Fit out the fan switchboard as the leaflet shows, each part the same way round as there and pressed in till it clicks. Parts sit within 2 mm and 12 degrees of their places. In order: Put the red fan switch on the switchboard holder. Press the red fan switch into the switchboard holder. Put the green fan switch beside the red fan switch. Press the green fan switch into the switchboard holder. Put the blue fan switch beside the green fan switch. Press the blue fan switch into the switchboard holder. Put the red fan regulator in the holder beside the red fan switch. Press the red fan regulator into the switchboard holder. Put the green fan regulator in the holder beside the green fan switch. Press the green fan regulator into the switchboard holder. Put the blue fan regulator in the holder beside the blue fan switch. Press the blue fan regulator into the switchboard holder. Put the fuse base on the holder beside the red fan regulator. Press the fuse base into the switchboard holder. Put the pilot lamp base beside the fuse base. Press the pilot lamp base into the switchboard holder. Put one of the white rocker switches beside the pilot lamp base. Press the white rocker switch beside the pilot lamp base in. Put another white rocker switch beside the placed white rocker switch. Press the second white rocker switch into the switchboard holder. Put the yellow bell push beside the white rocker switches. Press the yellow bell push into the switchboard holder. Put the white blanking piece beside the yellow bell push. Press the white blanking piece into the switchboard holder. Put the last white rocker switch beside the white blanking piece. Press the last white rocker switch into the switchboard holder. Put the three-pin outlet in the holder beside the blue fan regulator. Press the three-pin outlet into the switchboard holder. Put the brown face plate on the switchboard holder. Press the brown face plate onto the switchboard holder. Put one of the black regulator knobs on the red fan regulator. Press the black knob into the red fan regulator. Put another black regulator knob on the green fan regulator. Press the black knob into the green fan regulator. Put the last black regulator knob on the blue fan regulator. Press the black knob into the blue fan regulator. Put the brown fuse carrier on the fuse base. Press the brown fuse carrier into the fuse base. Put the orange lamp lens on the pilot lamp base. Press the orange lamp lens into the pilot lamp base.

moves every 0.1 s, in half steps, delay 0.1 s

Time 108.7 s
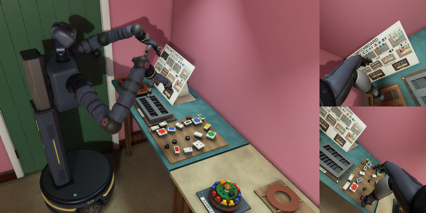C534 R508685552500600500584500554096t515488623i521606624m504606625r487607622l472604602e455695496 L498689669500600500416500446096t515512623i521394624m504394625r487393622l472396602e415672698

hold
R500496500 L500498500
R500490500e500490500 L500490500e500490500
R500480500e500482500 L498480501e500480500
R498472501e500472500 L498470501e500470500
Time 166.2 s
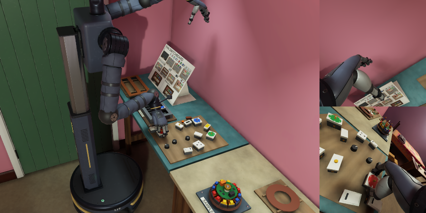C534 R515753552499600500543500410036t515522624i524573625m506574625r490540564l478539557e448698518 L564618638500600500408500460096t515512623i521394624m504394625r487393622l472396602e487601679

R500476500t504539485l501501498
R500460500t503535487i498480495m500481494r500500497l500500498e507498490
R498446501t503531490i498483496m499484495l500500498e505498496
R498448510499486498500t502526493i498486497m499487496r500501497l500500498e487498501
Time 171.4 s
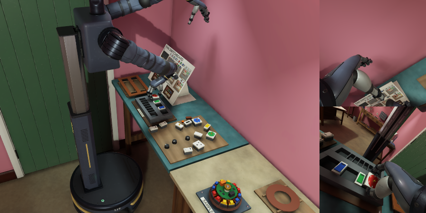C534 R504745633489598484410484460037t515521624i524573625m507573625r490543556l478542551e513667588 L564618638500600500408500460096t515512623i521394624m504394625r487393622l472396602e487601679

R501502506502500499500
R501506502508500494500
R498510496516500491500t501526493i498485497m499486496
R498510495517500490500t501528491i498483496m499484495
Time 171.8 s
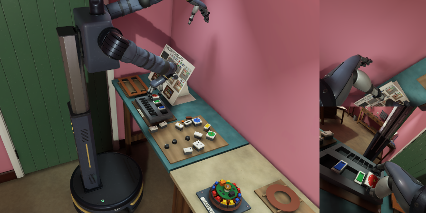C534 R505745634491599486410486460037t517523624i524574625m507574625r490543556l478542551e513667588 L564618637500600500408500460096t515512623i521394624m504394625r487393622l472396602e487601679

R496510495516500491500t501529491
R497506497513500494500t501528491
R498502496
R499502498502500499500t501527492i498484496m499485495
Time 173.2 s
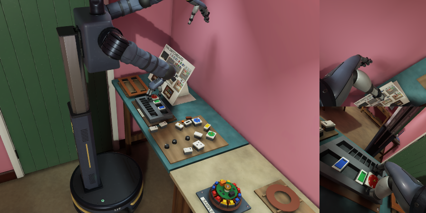C534 R504747633498600498409498458042t516519624i524576625m506576625r490543556l478542551e519668578 L564618638500600500408500460096t515512623i521394624m504394625r487393622l472396602e487601679

R500486500i500502500m500502500r500499503l501497504
R500478500t499499500r500499506l500499503
R500474500501500497500m500499500l500499502
R498476501502500495500l500500502
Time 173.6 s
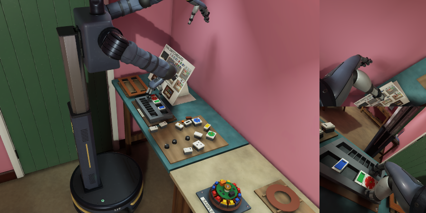C534 R504744633498600498409497459051t515514624i524580625m506580625r490541560l478540555e520667577 L564618638500600500408500460096t515512623i521394624m504394625r487393622l472396602e487601679

R498486501r500500502
R500496500r500500502l501500502
Rr500500502
Rl500500502
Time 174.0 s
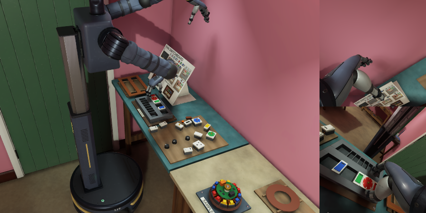C534 R504741633500600499409500459051t515514624i524580625m506580625r490541564l478540557e521665575 L564618638500600500408500460096t515512623i521394624m504394625r487393622l472396602e487601679

Rr500499501l500500502
Rr500499501
R497500499
hold
R497500499
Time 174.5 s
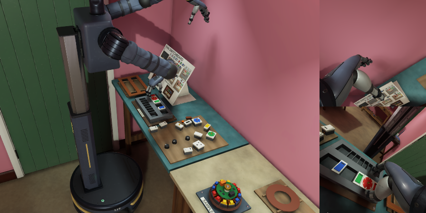C534 R504741633500600499409500459051t515514624i524580625m506580625r490540566l478539559e521665575 L564618638500600500408500460096t515512623i521394624m504394625r487393622l472396602e487601679

hold
hold
Rt500502500i500498500m500498500
Rt500510500i500490500m500490500
Rt501507500i500497500m500497500
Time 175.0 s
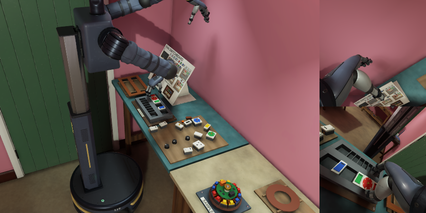C534 R504741633500600499409500459048t515515624i524579625m506578625r490540566l478539559e521665575 L564618638500600500408500460096t515512623i521394624m504394625r487393622l472396602e487601679

Rt500499500i500499500m500499500
Rt500503500i500495500m500495500
R500500500t500503500i500495500m500495500
Rt500504500i500495500m500495500
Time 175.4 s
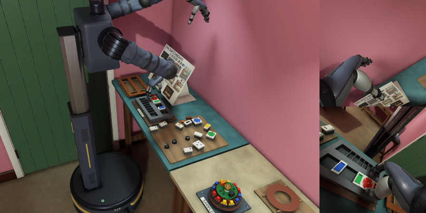C534 R504741633500600499409500459037t515521624i524572625m506572625r490540566l478539559e521665575 L564618638500600500408500460096t515512623i521394624m504394625r487393622l472396602e487601679

Ri500499500
Rt501516496i499491498m500491497r500500498l501500499
Rt500502500i500499500m500499500r500501500l501500500
Rt501511497i499494498m500494498r500500499l500500499
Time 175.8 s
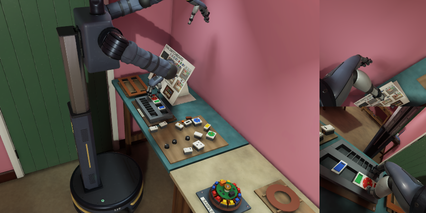C534 R504741633500600499409500459020t516530623i523565624m506565624r490540565l479539559e521665575 L564618638500600500408500460096t515512623i521394624m504394625r487393622l472396602e487601679

Rt499494502i500504501m500504501r500500501l500500501
R500502500m500503501
R500504500
R500506500
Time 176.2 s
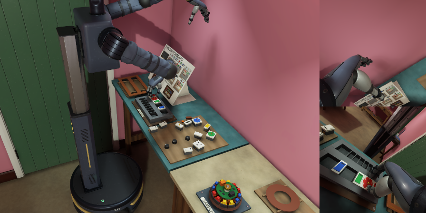C534 R504741633500600499409500459026t515527624i523568625m506568625r490540566l479539560e521666575 L564618638500600500408500460096t515512623i521394624m504394625r487393622l472396602e487601679

R500512500
R499520498
R499522498
R500522500
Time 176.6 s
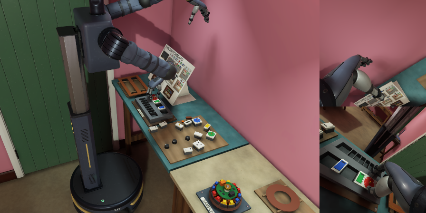C534 R504745633500600499409500459028t515526624i523568625m506568625r490540566l479539560e520667576 L564618638500600500408500460096t515512623i521394624m504394625r487393622l472396602e487601679

R501522502
R502526499
R503528501
Rm500501502
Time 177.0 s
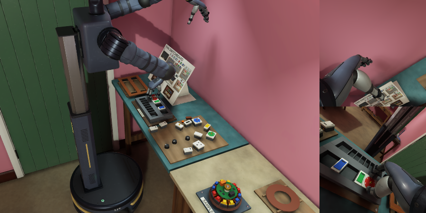C534 R503745633500600500409499458028t515525624i523568625m506567624r490540566l479539560e519667577 L563618637500600500408500460096t515512623i521394624m504394625r487393622l472396602e487601679

Rt500501500
Ri500500501m500502503 L505502506
Rt500498500i500503501m500505503
R503514501t500488500i500513501m499515503
R503498501t500484500i500517500m499519503
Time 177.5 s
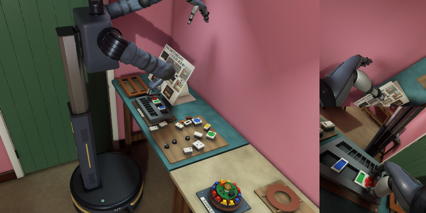C534 R504745633499600499409499458028t515525624i524568625m507568624r490540566l479539560e519668577 L564618637500600500408500460096t515512623i521394624m504394625r487393622l472396602e487601679

R500480500t500483500i500519500m499521502
R499466498t500495500i500506499
R511462486502518499500t500501500i500498500m500499499
R527468468502544499500t500504500i500495500m501494499 L498498495
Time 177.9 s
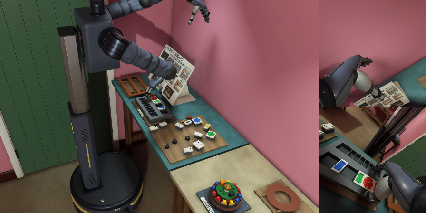C534 R504742633500600499409500458064t515509624i524586625m505588626r490540566l479539560e521666575 L565618638500600500408500460096t515512623i521394624m504394625r487393622l472396602e487601679

R545474453500564500500m501493499
R553480447501572502500
R554486445501576502500e515494383
R551492444500576500500e507490385
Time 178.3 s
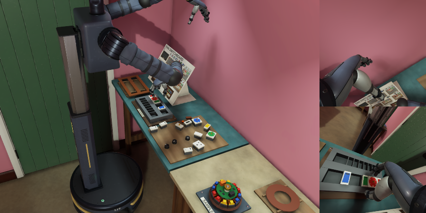C534 R512736625500600500400500500054t515512624i524581625m506582625r490540566l479539560e527666555 L564618637500600500408500460096t515512623i521394624m504394625r487393622l472396602e487601679

R552494445500574500500
R552498445500574500500
R553500443500576500500 L498500501
R555502442500576500500
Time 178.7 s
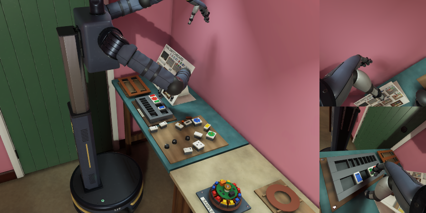C534 R524734613500600500416500554054t515512624i524581625m506581625r490540566l479539560e526664531 L564618638500600500408500460096t515512623i521394624m504394625r487393622l472396602e487601679

R555502442500574500500
R554500445502574499500e474476419
R552500445502576499500e475472426
R551500444500576500500
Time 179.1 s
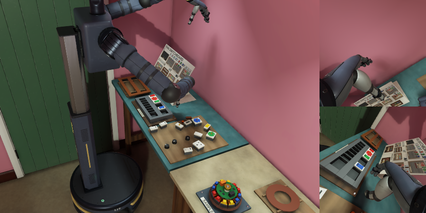C534 R536734600500600500459500591054t515512624i524581625m506581625r490540566l479539560e521660511 L564618637500600500408500460096t515512623i521394624m504394625r487393622l472396602e487601679

R552500445500574500500
R554500445500574500500
R554500445500576500500
R552500445500576500500
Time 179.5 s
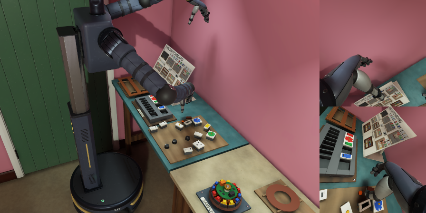C534 R548734588500600500515500599054t515512624i524581625m506581625r490540566l479539560e515655498 L564618637500600500408500460096t515512623i521394624m504394625r487393622l472396602e487601679

R552500445500576500500
R554500445500576500500
R554500445500576500500
R554502445499578498500
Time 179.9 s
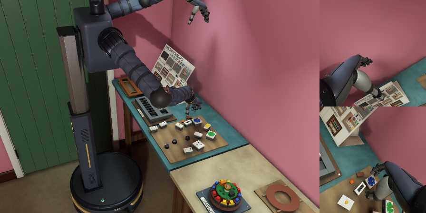C534 R560734576499600500566500575054t515512624i524581625m506581625r490540566l479539560e509655492 L564618638500600500408500460096t515512623i521394624m504394625r487393622l472396602e487601679

R554504445497578499500
R554508445498576501500
R554514445498576501500
R552520445498578501500
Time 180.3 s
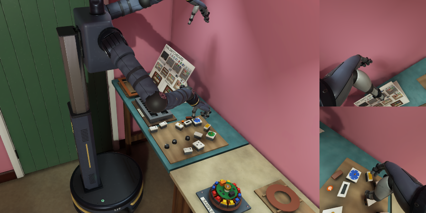C534 R571735564500600501596500528054t515512624i524581625m506581625r490540566l479539560e506661493 L564618637500600500408500460096t515512623i521394624m504394625r487393622l472396602e487601679

R551526448498578501500e508538542
R547532450498576501500e514538551
R538530458497564499500
R524526471498548501500
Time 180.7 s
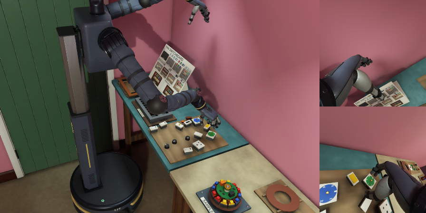C534 R583740552500600501596500471054t515512624i524581625m506581625r490540566l479539560e507669501 L564618637500600500408500460096t515512623i521394624m504394625r487393622l472396602e487601679

R513516485498528501500
hold
hold
R498500501500500500500
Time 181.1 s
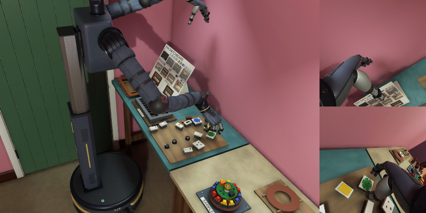C534 R587744548500600500587500450054t515512624i524581625m506581625r490540566l479539560e508673507 L564618638500600500408500460096t515512623i521394624m504394625r487393622l472396602e487601679

hold
R500508500
R499530503
R499548503
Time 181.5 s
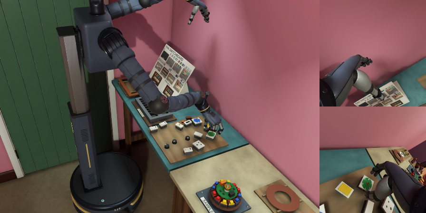C534 R587744548500600500587500450054t515512624i524581625m506581625r490540566l479539560e508673507 L564618638500600500408500460096t515512623i521394624m504394625r487393622l472396602e487601679

R498542501
R500526500
R500512500500500500500
hold
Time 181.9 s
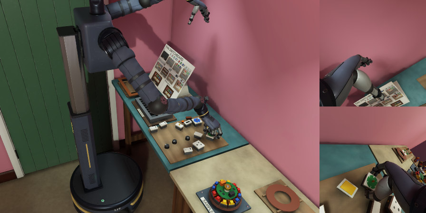C534 R587752548500600500587500450054t515512624i524581625m506581625r490540566l479539560e507676510 L564618638500600500408500460096t515512623i521394624m504394625r487393622l472396602e487601679

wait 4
R500498500
hold
hold
Rt500501500i500498500m500499500
Rt500509500i500490500m500490500
Rt500506500i500497500m500497500
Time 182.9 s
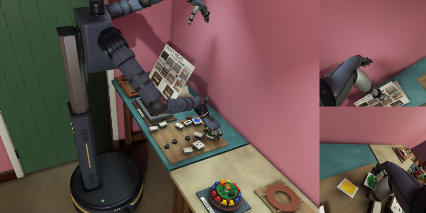C534 R587753548500600500587500450053t515513624i524581625m506581625r490540566l479539560e507676511 L564618638500600500408500460096t515512623i521394624m504394625r487393622l472396602e487601679

Rt500499500i500499500
Rt500498500i500495500m500495500
Rt501516497i499490499m500490498r500500499l500500499
Rt503533491i499483496m499484495r500500497l500500497
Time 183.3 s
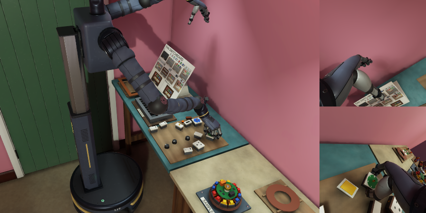C534 R587753548500600500587500450045t515516624i524576625m506576625r490540566l479539560e507676511 L564618638500600500408500460096t515512623i521394624m504394625r487393622l472396602e487601679

Rt504543484i498480494m499481492l501500497
Rt504540485r500500497
R501488502t504541484i498478493m499479492r500500497l501501498
R501472502t504539486i498479494m499480493l501500498
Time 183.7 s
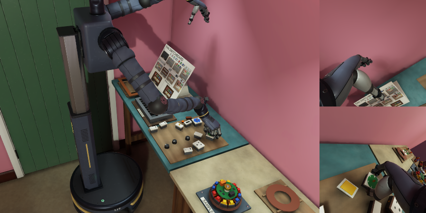C534 R587753548500600500587500450036t515521624i523572625m506572625r490540563l479540557e507676511 L564618638500600500408500460096t515512623i521394624m504394625r487393622l472396602e487601679

R500454500t503535488i498482495m499483494r500500497l500500498
R498444501t502530491i498485496m500486495r500500497l500500498e507476477
R481444517498492501500t502525493i499487497m500488496l500500498
R455452540497482499500t501521495i499489498m500490497r500501497l500501498
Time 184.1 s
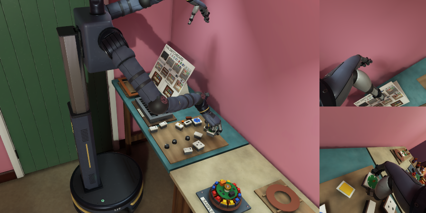C534 R587744548500600500587500450036t515521624i523572625m506572625r490540560l479540554e508673507 L564618638500600500408500460096t515512623i521394624m504394625r487393622l472396602e487601679

R431466560497474497500t501518496i499491498m500491498l500501498
R420474571495472498500t501517497i499490498
R417484578495470498500t501518496r500501499l500501499
R416494580496468495500t502523494i499487497m499488496e492512506
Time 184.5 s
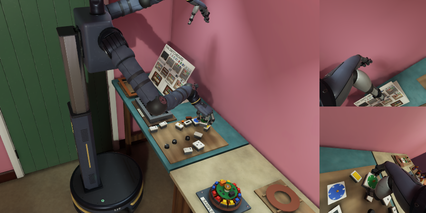C534 R574736560502600497594497465037t515520624i523572625m507572625r490541557l478541552e506672503 L564618637500600500408500460096t515512623i521394624m504394625r487393622l472396602e487601679

R415502578496468495500t502526493i499487497m499487496r500502499
R417500578497470497500t503529492i498485496m499486495
R414500577498470496500t503530491i498484496m499485495
R414500577498470495500r499501500e490526526
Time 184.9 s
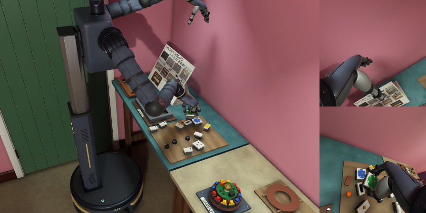C534 R555735577506600495599493488037t515520624i524572625m506572625r490542556l478542551e503676506 L564618638500600500408500460096t515512623i521394624m504394625r487393622l472396602e487601679

R412500577498470495500t503529492i499485496e493528532
R415500578498470495500t503527492m500486495e491530537
R415502578498468495500t502526493i499486497m500487496e488532541
R416502576498468495500t502525494i498487497m500488496e487530543
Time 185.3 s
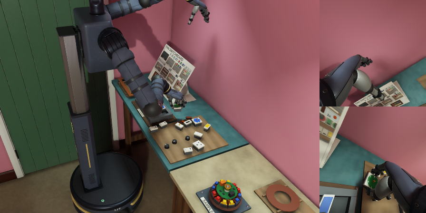C534 R537735594512599495599489512036t515520624i524571625m506572625r490543556l478542551e501682513 L564618638500600500408500460096t515512623i521394624m504394625r487393622l472396602e487601679

R416508576498470496500t502524494i498488497e484530547
R416512576500470496500t502522494m499489496e483530550
R430512563500474496500t502522495e484524542
R450510545500482496500e488518532
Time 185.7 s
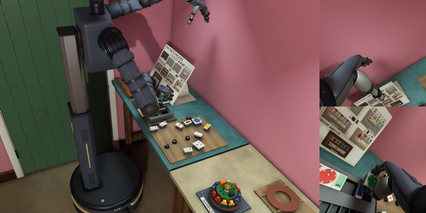C534 R518736611517599497593485534037t515520624i523572625m506572625r490543556l478542551e498689523 L564618638500600500408500460096t515512623i521394624m504394625r487393622l472396602e487601679

R471514524501490497500t502525494i499487497m500488496e493510519
R488520508
R498516501t502527493i499487497m500488496
R500508500
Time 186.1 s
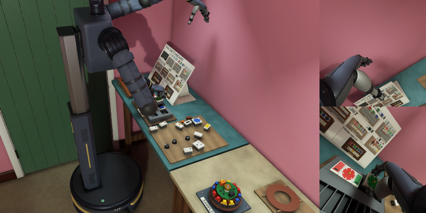C534 R511740617520598498589483542037t515520624i523571625m506571625r490543556l478542551e496692527 L564618638500600500408500460096t515512623i521394624m504394625r487393622l472396602e487601679

hold
hold
R502508499503498503500
R504516498507496506500
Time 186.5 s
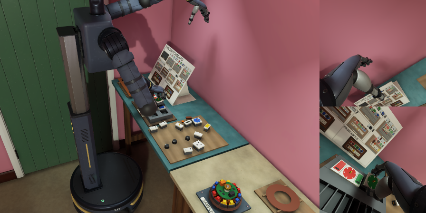C534 R511741617519598499589483542037t515520624i524571625m507571625r490543556l478542551e495692527 L564618638500600500408500460096t515512623i521394624m504394625r487393622l472396602e487601679

R505516496
R502512495
R497508499t502526493
R495504502
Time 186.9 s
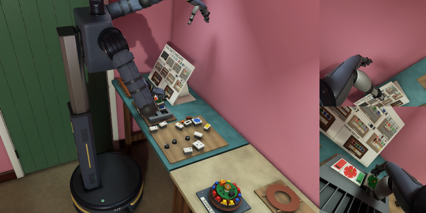C534 R512744617517599502589484543037t515520624i524571625m507571625r490543556l478542551e495691525 L564618637500600500408500460096t515512623i521394624m504394625r487393622l472396602e487601679

R493500503
R493500503
R498504501502500508500
R502508499503500516500
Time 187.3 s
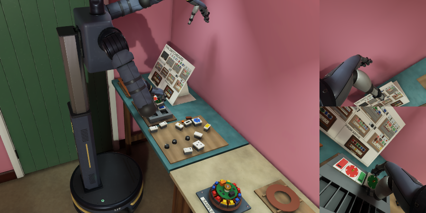C534 R511744617517599502589484543037t514520624i524571625m507572625r490543556l478542551e495692526 L564618638500600500408500460096t515512623i521394624m504394625r487393622l472396602e487601679

R504510500503500521500
R506510499503500521500
R504506500504500514500
R503504501503498507500
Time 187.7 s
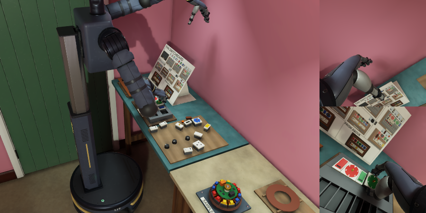C534 R512747617504600504590495543037t515520624i523572625m507572625r490543556l478542551e496690524 L564618637500600500408500460096t515512623i521394624m504394625r487393622l472396602e487601679

hold
hold
hold
R500500500t501513498i499493499m500494499
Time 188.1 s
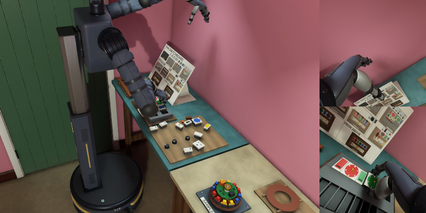C534 R512747617500600505590497543037t515520624i523572625m507572625r490543556l478542551e497690523 L564618637500600500408500460096t515512623i521394624m504394625r487393622l472396602e487601679

Rt500501500i500500501m500499500
R501498502t500499500i500501500m500501500
Rt500498500i500502500m500503500
Rt500497500i500504500m500504500
